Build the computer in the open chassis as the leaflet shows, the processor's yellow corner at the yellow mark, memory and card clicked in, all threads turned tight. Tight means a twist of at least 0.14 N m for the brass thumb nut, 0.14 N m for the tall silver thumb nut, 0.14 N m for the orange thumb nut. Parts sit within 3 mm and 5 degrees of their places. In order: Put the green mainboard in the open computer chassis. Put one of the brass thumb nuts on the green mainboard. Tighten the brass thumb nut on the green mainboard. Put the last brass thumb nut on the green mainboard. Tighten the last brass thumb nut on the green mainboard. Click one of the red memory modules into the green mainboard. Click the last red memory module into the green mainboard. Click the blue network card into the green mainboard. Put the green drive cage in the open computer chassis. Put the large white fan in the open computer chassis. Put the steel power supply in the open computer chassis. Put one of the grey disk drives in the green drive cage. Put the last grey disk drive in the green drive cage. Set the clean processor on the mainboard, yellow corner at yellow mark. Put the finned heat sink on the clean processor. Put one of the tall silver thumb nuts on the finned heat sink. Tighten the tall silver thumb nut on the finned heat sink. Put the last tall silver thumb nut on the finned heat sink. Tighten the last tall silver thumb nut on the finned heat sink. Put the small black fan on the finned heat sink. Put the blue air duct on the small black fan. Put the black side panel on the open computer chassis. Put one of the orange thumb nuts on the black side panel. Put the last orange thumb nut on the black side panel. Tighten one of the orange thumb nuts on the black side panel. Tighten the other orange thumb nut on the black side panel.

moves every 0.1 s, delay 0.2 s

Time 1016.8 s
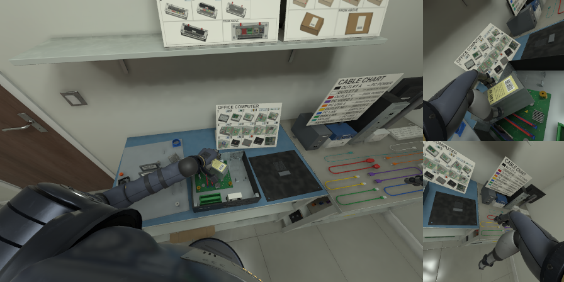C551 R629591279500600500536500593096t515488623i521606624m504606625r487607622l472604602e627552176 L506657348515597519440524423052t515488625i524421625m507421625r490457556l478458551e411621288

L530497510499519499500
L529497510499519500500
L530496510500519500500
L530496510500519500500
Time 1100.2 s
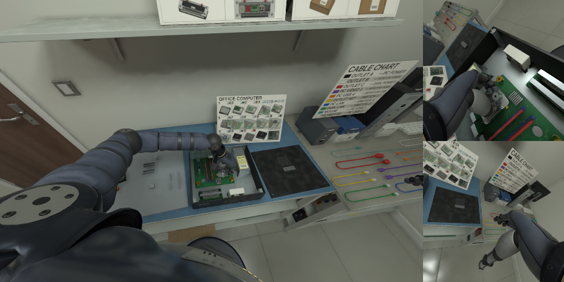C551 R629591280500600500536500593096t515488623i521606624m504606625r487607622l472604602e627552177 L516668342478598502403478507023t515472624i524433625m506434625r490460566l478461559e429594328

hold
Lt500498500i500502500m500503500
Lt500496500i500504500m500504500
L500500500500500501500m500504500l501500500
Lt500497500i500504500m500504500
L500500499500503500500t500499500i499500500m500501500
L500500498500520500500t501485495i498507498m500506497r500500498l500500498
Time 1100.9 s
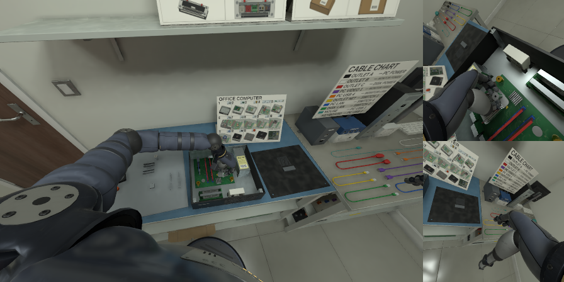C551 R629591280500600500536500593096t515488623i521606624m504606625r487607622l472604602e627552177 L516668342477597502403477507017t515469624i524437625m506438625r490460566l479461560e430594328

L500500498500540500500t503470487i498514494m499513493r500500497
L500500498500552500500t504468485i498516494m499514493l501500497
L500500498499557500500t504467483i498516493m499515492r500500497
L499499497499559500500t504466482i497516493m499516492r500500497l501499498e532494508
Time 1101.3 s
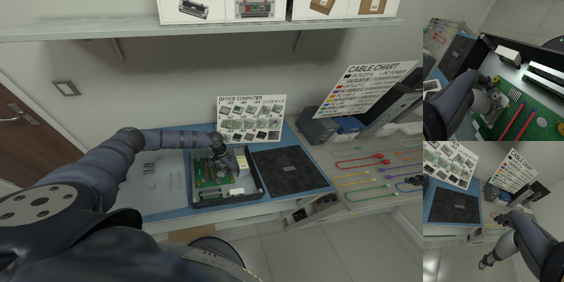C551 R629591280500600500536500593096t515488623i521606624m504606625r487607622l472604602e627552177 L516668341480597511413477544011t516466623i524440624m506441624r490460564l479461558e435593330

L499499497500560500500l500500498
L498499498500560500500t503467483i496515494m500515492r500500497l500500498
L498499498500560500500t502469484m501513493l500500498
L498499498500560501500t501471486i497514495m501512494r500499497l500499498e528491504
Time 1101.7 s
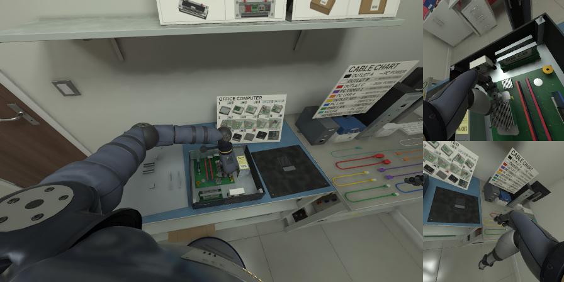C551 R629591279500600500536500593096t515488623i521606624m504606625r487607622l472604602e627552177 L516668341495597522479477595009t517465623i524440624m504442624r490460561l479460555e448591332

L498499499501560501500t501472487i498513495m501511494l500499498
L498499500499560502500t501473488r500499498l500499498e523488503
L498499501496560505500t500475489m500511495e528484503
L499499501497545506500t500476490i498512496m500510495r500499499l500499499
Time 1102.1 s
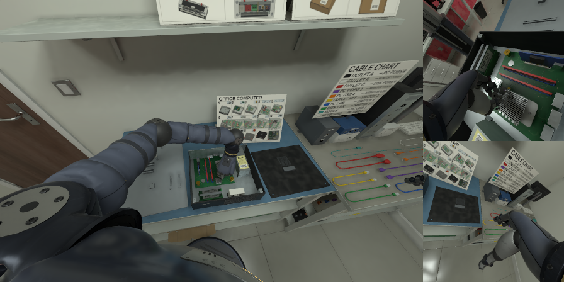C551 R629591279500600500536500593096t515488623i521606624m504606625r487607622l472604602e627552177 L516668341515597518561477576010t517465623i523439624m506441624r490459558l479459553e458586334

L499499500499520504500t499477490l500499499
Li499511496r499499499
Lt499478491r499499499
L498499500500500500500t499479492i498511496
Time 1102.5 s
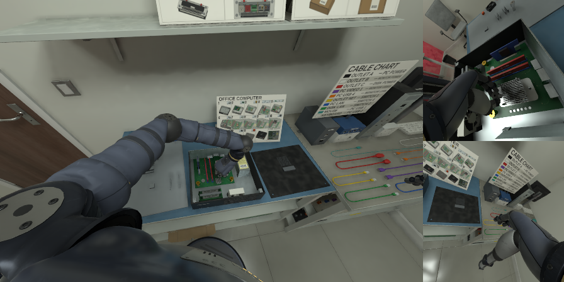C551 R629591280500600500536500593096t515488623i521606624m504606625r487607622l472604602e627552177 L516668341515599506592484537010t516465623i523439625m506441624r490458557l478458551e464583334

Lt500490497i498505499m500505498
Lt501500500i499499500m499500500r501500500
L498499499502484498500t501501500i500498500m500498500
L499500498504461495500t500502500i500496500m500497500
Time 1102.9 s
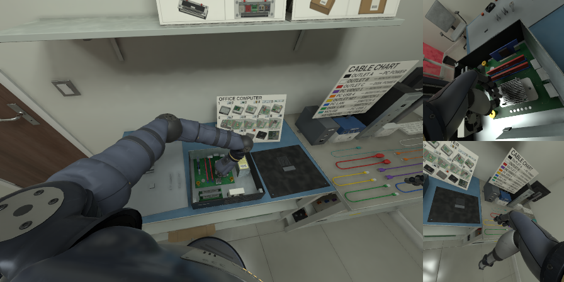C551 R629591280500600500536500593096t515488623i521606624m504606625r487607622l472604602e627552177 L516668341515599506592484536011t516466623i524440625m506440625r490457556l478458551e464583334

L499501497504446495500t500502499i500496500m500497500
L500500498502440498500t501501499e478508499
L501500500500439499500i500501500
L503500500500440499500
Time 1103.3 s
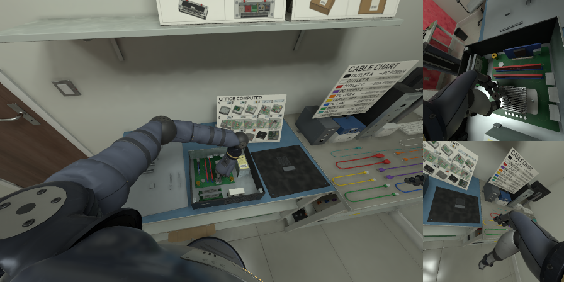C551 R629591280500600500536500593096t515488623i521606624m504606625r487607622l472604602e627552177 L516668341512597519555477580019t515470623i524435625m506437625r491457556l478458551e456587334

L502500500500440500500e471506497
L502500500500440500500
L502500501500440499500t500501500m500499500r500501501l500501501
L502500502500441499500t499502501i500498500r500502504l500502504e469502496
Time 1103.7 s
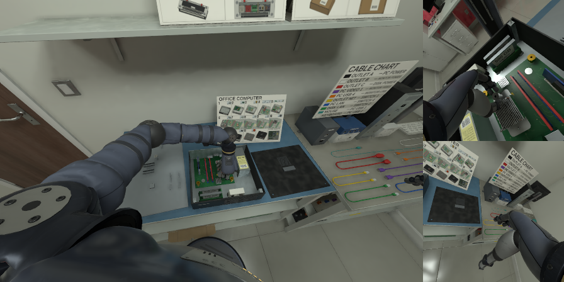C551 R629591280500600500536500593096t515488623i521606624m504606625r487607622l472604602e627552177 L516668341492597522471477593019t516470623i524437625m506436625r491457556l478458551e444590332

L501500502500443499500
L501500501501446499500m501499500r499501504e474509490
L502499501501454499500i500499501r499500504l500500503e479520483
L501499501500474499500t500501501r500500504
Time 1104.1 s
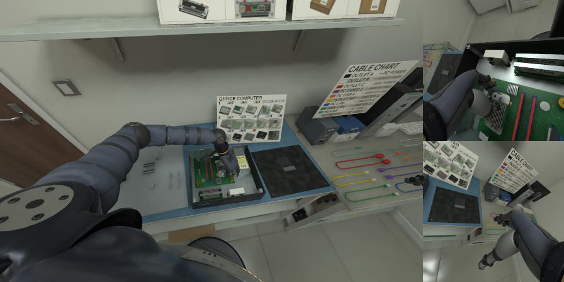C551 R629591280500600500536500593096t515488623i521606624m504606625r487607622l472604602e627552177 L516668342479597509411477539022t516472624i524435625m506435625r491459560l478460554e432592330

Lm500499500r500500504l500500503
Lr500500502
L500501500r500500502l501500501
Ll501500501
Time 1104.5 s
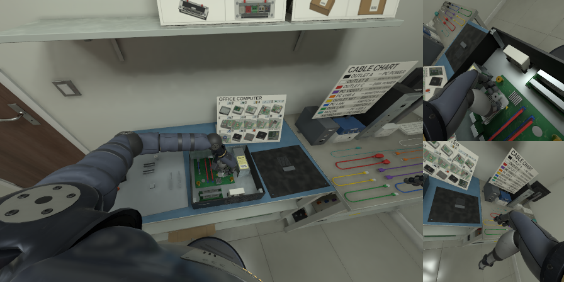C551 R629591280500600500536500593096t515488623i521606624m504606625r487607622l472604602e627552177 L517668342478598501403478508024t515473625i524434626m507434625r490460565l478460558e430596327

hold
L499500499l500501501
L499500499
hold
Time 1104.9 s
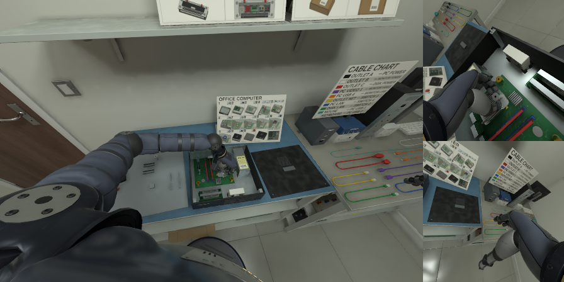C551 R629591280500600500536500593096t515488623i521606624m504606625r487607622l472604602e627552177 L516668342478598502403478508024t515473625i524434626m506434625r490460566l479460559e430596327

hold
L500500500500499501500t500494500i500506500m500504501
hold
Lt500494500m500505500
L500500500500504500500t500493498i499504499m500503499
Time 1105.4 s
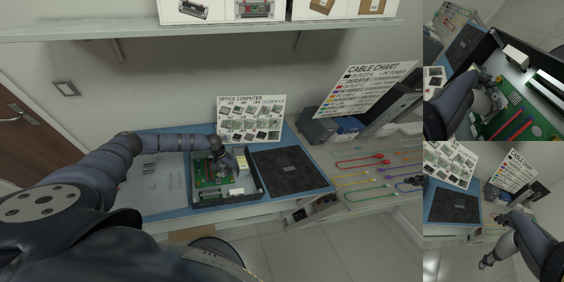C551 R629591280500600500536500593096t515488623i521606624m504606625r487607622l472604602e627552177 L516668341477597501403477507019t515470625i524437626m506436626r490460566l478461559e430596327

L500500499500522500500t501481493i498509496m499507496r500500497l501500498
L499500499500541500500t502476490i498512495m499510495
L500500499500552500500t502479492m500509496r500500497l501499497
L500499498500557500500t501477490i498513495m500510495r500500497e527492510
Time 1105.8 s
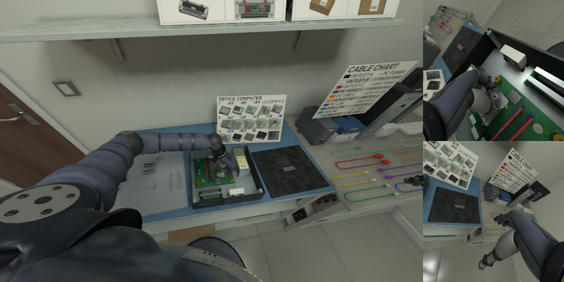C551 R629591280500600500536500593096t515488623i521606624m504606625r487607622l472604602e627552177 L516668341478597507407477528012t516466624i523440625m506439625r490460565l479461558e433595328

L499499497500560500500t501473488i497515494m500512494r500500497l501500498
L499499498500561500500t500474488i498514495m500511495r500500497l500500498
L498499498499560500500t500475489i498513495r500500497l500500498
L498499498500560501500t500476490m500509496l500500498e530492504
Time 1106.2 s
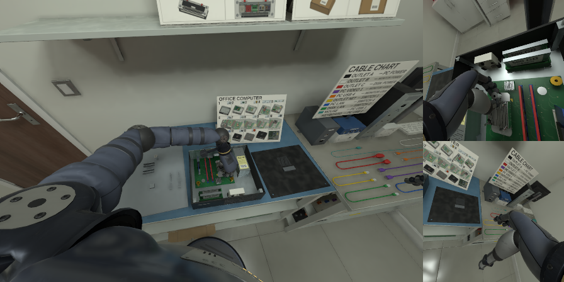C551 R629591279500600500536500593096t515488623i521606624m504606625r487607622l472604602e627552177 L516668341491597521460477589011t517465624i523440625m506440624r490460561l479460555e445592331

L498499499500560501500t500477490i497511496r500499497l500499498
L497499499500560501500t499478491i498510496m499508496l500499498
L498499500498560502500t499480492m499507497e524485505
L499499501496559505500i498509497r499499499l500499499
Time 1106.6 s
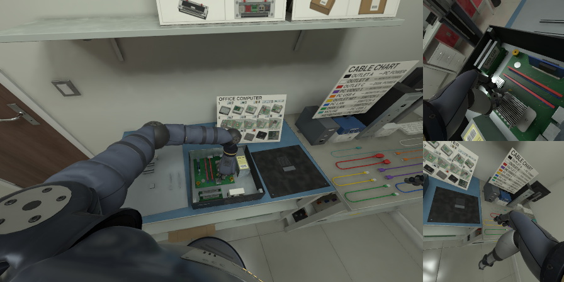C551 R629591280500600500536500593096t515488623i521606624m504606625r487607622l472604602e627552177 L516669341511597520544477587011t517466624i524441625m506440624r490459558l479460553e456589333

L499499500497542506500l500499499
L499499499499518504500i498509497r499499499
L499499498500504501500i498510496r500499499
hold
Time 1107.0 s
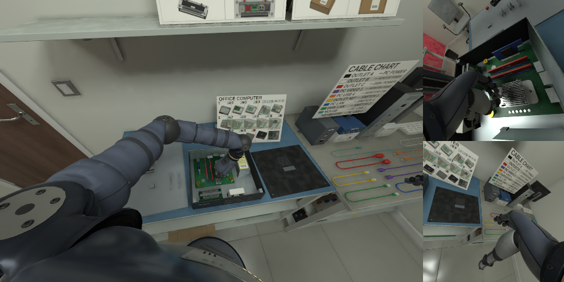C551 R629591279500600500536500593096t515488623i521606624m504606625r487607622l472604602e627552177 L516668341515599506591484538011t517466624i523440625m506440624r490458557l478458551e463585334

Lt499481493
Lt499491498i500504499m500503499
Lt500501500i500499500m500499500
L498499498502482498500t500502500i500498500m500498500
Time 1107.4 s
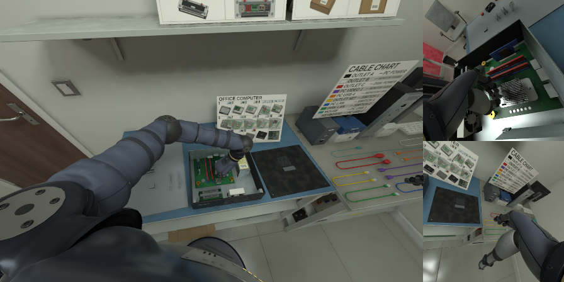C551 R629591279500600500536500593096t515488623i521606624m504606625r487607622l472604602e627552177 L516668341515599506592484536011t516466624i523440625m505440624r490458556l478458551e464585333

L498500497504458495500t500502500i500497500m500497500e481505501
L499501497504444495500t500502499i500497500m500496500
L501500498502441498500m500498500
L501500499501440499500e477508498
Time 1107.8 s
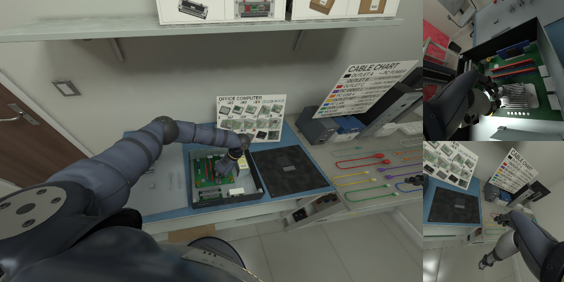C551 R629591280500600500536500593096t515488623i521606624m504606625r487607622l472604602e627552177 L516668341515598515570479568018t516470624i524437625m505437625r490458556l478458551e457587334

L502500500500440500500
L502500500500440500500
L502500501500440499500e468505496
L501500501501441499500
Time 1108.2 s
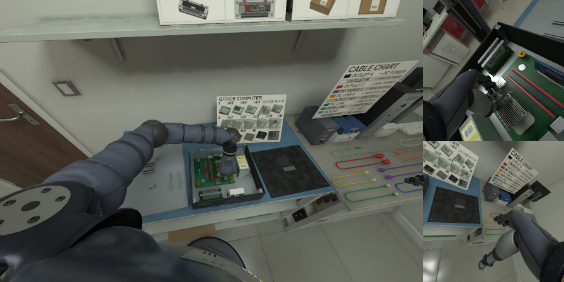C551 R629591280500600500536500593096t515488623i521606624m504606625r487607622l472604602e627552177 L516668341497597522490477597020t516471623i524436625m505436625r490458556l478458551e447591332

L501500501500442500500t500501500r500501502l500501501
L501500502500443499500t499501501i500499500m500499500r500502504l500501503
L502500502501445499500r500501504l500501503e473517485
L501500501501456499500t499501501l501502503e480526480
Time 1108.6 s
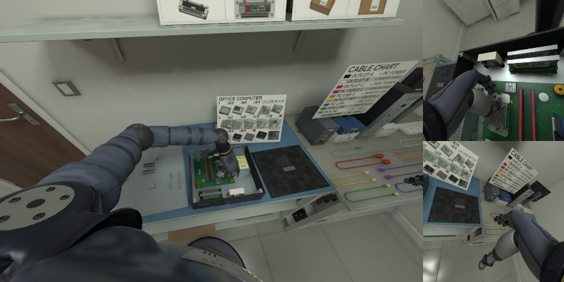C551 R629591280500600500536500593096t515488623i521606624m504606625r487607622l472604602e627552177 L516668341480597512419477554021t516471623i524436625m505436625r490458557l478459552e435592330

L499500501500477499500i500499500m501499500r500500505l501502503
Ll501501503
Lm501499501r500501505l501501503
Lr500500502l500500502
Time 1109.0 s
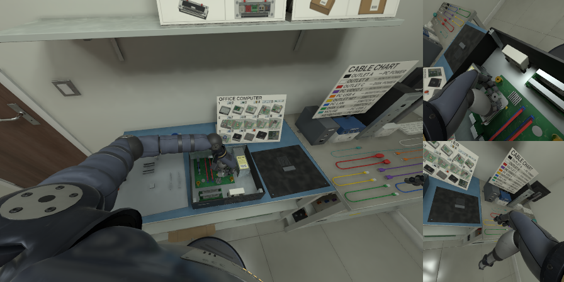C551 R629591280500600500536500593096t515488623i521606624m504606625r487607622l472604602e627552177 L516668342478598501403478507023t516472624i524434625m506434625r490459562l479461556e429599325

Lr500500502l500500502
Lt500496500i500502500m500504500
Lt500495500i500504500m500506500
L500500500501499501500t499495500m500506500
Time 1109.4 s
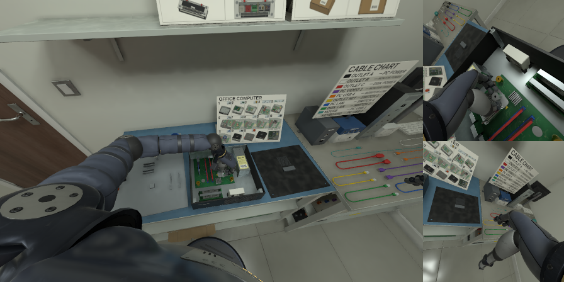C551 R629591280500600500536500593096t515488623i521606624m504606625r487607622l472604602e627552177 L516668341478597501403478508024t515472624i524434625m507434626r490460566l479461559e429599325

Lt499500500i500504500
L501500499500503500500t500494498i500501499m499503498
L500500499500521500500t502479492i499508497m499510495r500500498l500499498
L499500498500541500500t504466485i498514495m499515492r500500497l501500497
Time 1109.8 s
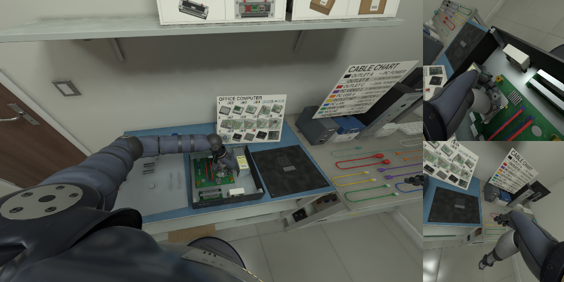C551 R629591280500600500536500593096t515488623i521606624m504606625r487607622l472604602e627552177 L516668341477597502403477507016t515470625i524438625m507439626r490460566l479461559e430599325

L499500498500553500500t505463481i497517493m499517491l501499497
L500500497499558500500i497517493m499517491r500500497l501499497e528491511
L499499497500560500500t502466483m499516492r500500497
L498499497500561500500t500470486i497514495m501513494r500500497l500500498
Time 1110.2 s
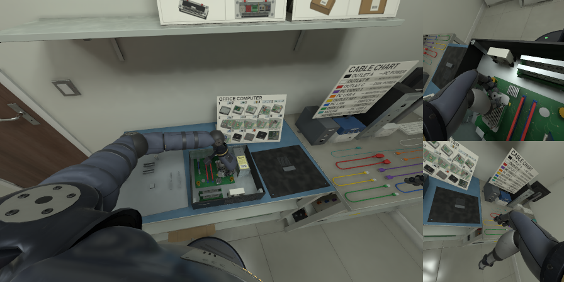C551 R629591279500600500536500593096t515488623i521606624m504606625r487607622l472604602e627552177 L516668341483597515425477562010t518465623i524440624m505441624r490460563l479461556e438596328

L498499497500561501500t499471486m501512494r500500497l500500498
L498499498500560501500t498474488i498512495m502510495l500500498
L497500499500560501500t497477490i499510496m500509496r500499497l500499498e526489505
L497500499500560501500t496480492i499509497m501507497
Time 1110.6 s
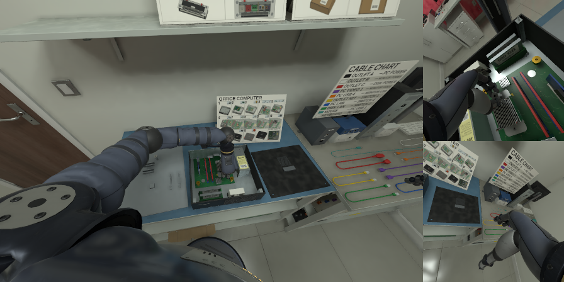C551 R629591279500600500536500593096t515488623i521606624m504606625r487607622l472604602e627552177 L516668341501597523503477597009t519465624i523440624m505442624r490460560l479460553e451593331

L497499500499560503500t495482493i498507498m500506497r500499498l500499499e523484505
L498499501497559505500t495483494l500499499
L499499501497542505500i498506498m500505498r499499499
L499499500499518503500m500507497
